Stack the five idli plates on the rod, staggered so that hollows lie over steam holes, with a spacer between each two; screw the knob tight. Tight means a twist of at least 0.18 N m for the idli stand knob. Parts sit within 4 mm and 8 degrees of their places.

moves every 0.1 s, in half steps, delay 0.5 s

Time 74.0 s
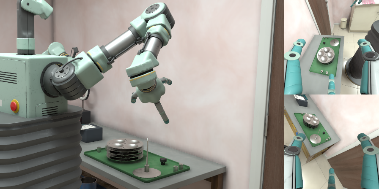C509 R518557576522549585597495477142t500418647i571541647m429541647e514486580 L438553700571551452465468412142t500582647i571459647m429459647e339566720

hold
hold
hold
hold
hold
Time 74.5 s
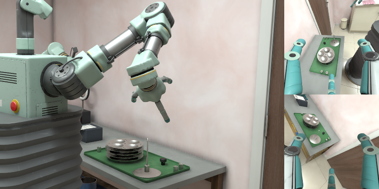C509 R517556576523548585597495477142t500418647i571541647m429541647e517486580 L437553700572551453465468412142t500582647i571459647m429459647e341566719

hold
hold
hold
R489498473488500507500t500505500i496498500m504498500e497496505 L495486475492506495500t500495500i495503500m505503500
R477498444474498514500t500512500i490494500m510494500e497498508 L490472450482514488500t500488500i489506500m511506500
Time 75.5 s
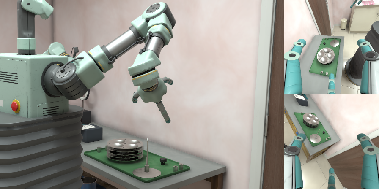C509 R518557575522551583597496477142t500421647i568540647m432540647e517486580 L438553698572550451463467413141t500579647i568461647m432461647e341566719

R420414395422504554500t500506500i490494500m510494500 L436394415422532466500t500494500i490505500m510506500
R418394418423508555500t500508500i490494500m510494500 L433394437418528468500t500493500i490506500m510506500
R417380441425512556500t500508500i490494500m510494500 L433396461417526474500t500492500i490506500m510506500
R420366469425516556500t500509500i490494500m510494500 L438404486414520477500t500491500i490506500m510506500
R422358495428520556500t500508500i490494500m510494500 L445414507411516483500t500491500i491505500m509505500
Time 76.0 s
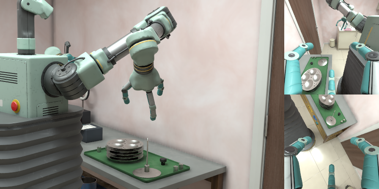C509 R507554551506583555597508478109t500435647i553531647m447531647e518489583 L433538677565514426439452437107t500565647i552470647m448470647e345579715

R428352527428524556500t500509500i489494500m511494500 L460430529408510490500t500491500i495503500m505502500
R432352553431528555500t500510500i489494500m511494500 L475446546408506498500t500490500i497502500m503502500
R439358582432532553500t500512500i489494500m511494500 L497472560409500507500t500496500
R445368605433536552500t500512500i495497500m505497500 L519496570413494517500t500494499i490506498m510506498
R453384630436540547500t500512500i495497500m505497500e500588562 L546530573417486529500t500496500i499500500m501500500
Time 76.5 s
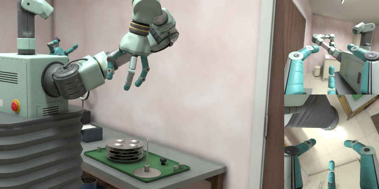C509 R491533535473596507588527461078t500447647i538522647m462522647e521498593 L420517667550459424421442479078t500553647i538478647m462478647e355599704

R461400647439542542500t500512500e499586552 L566560572423480538500t500494499i495503499m505503499
R469422661443544537500t500503499i494496498m506496498e497588548 L579592561433476547500t500497500i504497500m496498500
R475440670446544532500t500509497i486492494m514492494e494588546 L586614551444474552500i503498500m497498500
R481464676449546527500t500502499i498498499m503499499e495590537 L586632537456472557500
R487482680452546522500t500508498i494496497m506496497e496586528 L583644526467472562500e436432547
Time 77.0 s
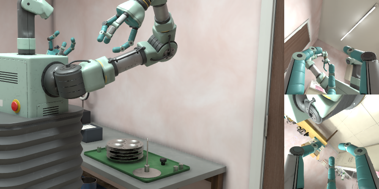C509 R477504547439575473566529431047t500463647i525515647m475515647e521510606 L418508678551423461422440517059t500543647i530483646m470483646e356613689

R493504679456546516500t500499502i508504503m492504503e499586516 L578654513477474564500e457416565
R497520677458546513500t500499502 L574658500485476567500
R499540674460546510500 L566662491492478567500
R501554670463546505500i503502501m497502501 L557662482498480568500
R504570665466546501500 L546666473505484570500
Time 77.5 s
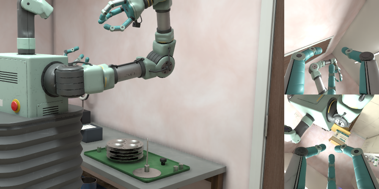C509 R471490580416546471537508407026t500474645i516509644m484509644e520527616 L435528691577436502439428534060t500539646i533481646m467481646e334607692

R507582657469544496500e509564475 L537666465511486571500
R510594650471544493500e507556478 L526666457514488574500
R512604642472542489500 L516662450518492574500
R515616634474542485500 L502656446521494574500
R517624628476540482500 L495648446524498573500
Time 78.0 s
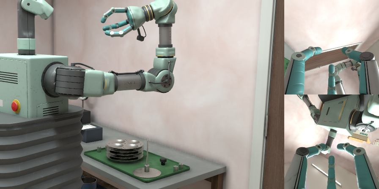C509 R470495617406533487508482402036t500474647i522512646m478513646e521543618 L450561691595476521470411534060t500539646i533481646m467481646e330595702

R519632620479538477500 L500640457522500562500
R520636611481536474500 L511632472519500548500
R526642603484536470500e501532484 L530616491512500529500
R529646595486534467500e498532489 L540596505
R535650590488532463500 L544572512
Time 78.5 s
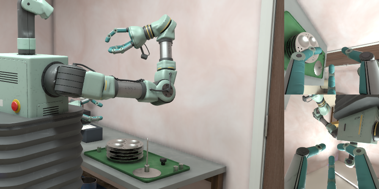C509 R472515647407537506479462410036t500474647i522513646m478513646e522555614 L454595683594521528514404524060t500539646i533481646m467481646e340597703

R539652583491530458500 L540552512
R545652577495528453500 L528530509
R551652572496526447500
R559650567501522441500e493520500
R567648565505518434500
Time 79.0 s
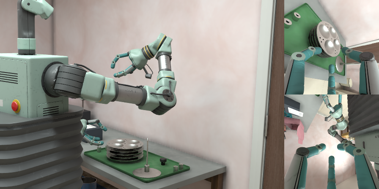C509 R477544670419555522451458424036t500474647i522513646m478513646e523562610 L459620680585542531539409514060t500539646i533481646m467481646e349603699

R574640563508514429500
R578632560512508427500
R570626550513504432500
R556624539513500444500e491534492
R533622522510500463500e492538487
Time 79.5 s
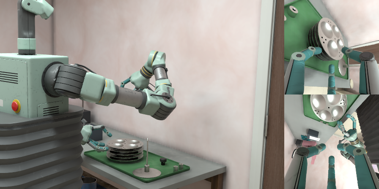C509 R488576686447579532427477436036t500474647i522513646m478513646e522566608 L463626681585542531540409514060t500539646i533481646m467481646e353605699

R518616509505500482500
R504598501
R501576498
R498544499
R498522499
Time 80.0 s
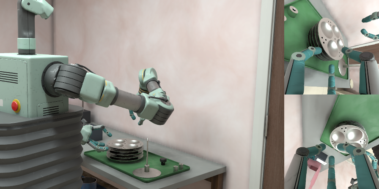C509 R503603697487591540423516439036t500474647i522513646m478513646e520571608 L463626681585542531540409515060t500539646i533481646m467481646e353604699

R498504499
hold
hold
hold
hold
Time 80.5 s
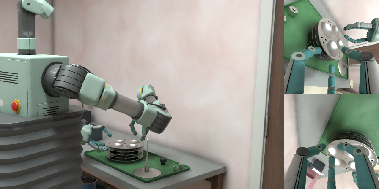C509 R504621698492591541424521439036t500474647i522513646m478513646e518579605 L463626681585542531540409514060t500539646i533481646m467481646e353605699

R497494498 L497496498
hold
L498494496
R498496496
L499496497
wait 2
R501514496 L498502496
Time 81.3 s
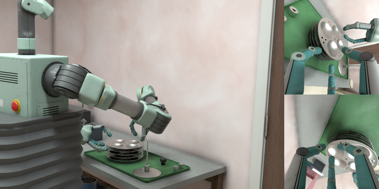C509 R504621698492591541424521439036t500474647i522513646m478513646e518580605 L463626681585542531540409514060t500539646i533481646m467481646e353604699

R502528494 L497504493
R502536494
R501532496 L501502496
R499522497 L509498501
R497516498 L520498506
L533498512
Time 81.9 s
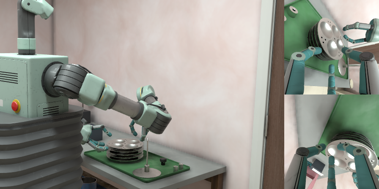C509 R504622698492591542424521439036t500474647i522513646m478513646e518580604 L463626681585542531539409514060t500539646i533481646m467481646e353605699

Ri501502501 L542498516
Ri501503501 L545496515
Ri502503502 L543496514
R498492499i502504502 L532496509
R498482499i503504502 L522498507
